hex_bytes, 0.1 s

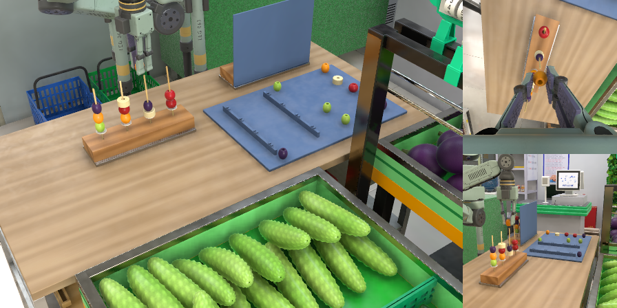R -240 697 1283, 0 100 0, 73 0 -68, 24. Base. Camera 934, -1 61 79, 100 1 0

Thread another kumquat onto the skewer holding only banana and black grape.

820802817800800800D2E800800800
